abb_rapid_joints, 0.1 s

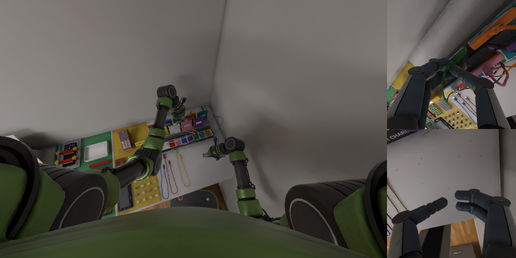R joints -8 -16 108 41 -88 87, 372 -106 92, 11 3 -99, 16 -99 -1, 12, tips 0 -15 129, 12 14 130, -12 14 130. L joints -7 20 83 30 -108 74, 593 128 178, 19 13 -97, -47 -86 -20, 0, tips 0 4 141, 12 -13 148, -12 1 142. Torso joints 816. Base. Head 3 62. Camera 98 3 953, 47 2 -88, 5 -100 0
T_ROB_R: MoveAbsJ [-7.9,-15.5,108.0,40.9,-87.7,86.7], vmax, fine, tool0;
T_ROB_R: g_MoveTo 12.5;
T_ROB_R: Set_thumb [0.0,-15.4,129.2];
T_ROB_R: Set_index [11.5,14.0,130.3];
T_ROB_R: Set_middle [-11.5,14.2,130.3];
T_ROB_L: MoveAbsJ [-6.9,19.9,83.5,29.6,-107.5,73.5], vmax, fine, tool0;
T_ROB_L: g_MoveTo 0.0;
T_ROB_L: Set_thumb [0.0,4.4,140.7];
T_ROB_L: Set_index [11.5,-13.5,147.9];
T_ROB_L: Set_middle [-11.5,0.7,141.5];
Set_torso [815.9];
Set_base [0.0,0.0,0.0];
Set_head [2.8,61.9];

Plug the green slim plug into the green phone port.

T_ROB_R: MoveAbsJ [-6.7,-17.5,107.4,41.5,-77.3,87.5], vmax, fine, tool0;
T_ROB_R: g_MoveTo 12.6;
T_ROB_R: Set_thumb [0.0,-15.1,129.1];
T_ROB_R: Set_index [11.5,13.1,129.9];
T_ROB_R: Set_middle [-11.5,13.3,129.9];
T_ROB_L: MoveAbsJ [-6.9,20.1,84.3,29.8,-108.4,74.1], vmax, fine, tool0;
T_ROB_L: Set_thumb [0.0,10.4,142.2];
T_ROB_L: Set_index [11.5,-18.5,146.8];
T_ROB_L: Set_middle [-11.5,-8.3,142.9];
Set_head [2.7,61.8];
